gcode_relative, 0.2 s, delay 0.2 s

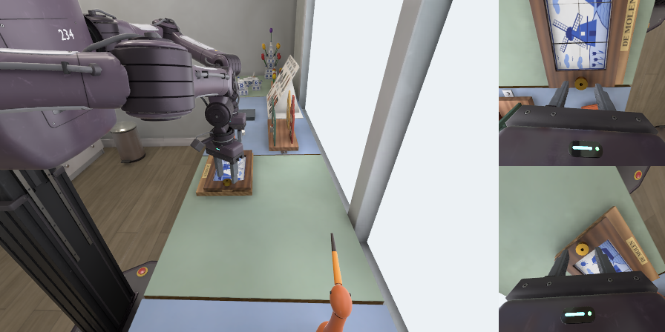R 378 164 65, 0 0 -100, -82 57 0, 50. L 370 374 66, 0 0 -100, -100 10 0, 50. Base. Camera 494 -423 482, -6 84 -54, 100 5 -4

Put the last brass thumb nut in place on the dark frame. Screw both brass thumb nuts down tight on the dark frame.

T1 G91 G1 X-9.4 Y-10.2 Z16.6
T2 G91 G1 X-10.2 Y9.1 Z16.3
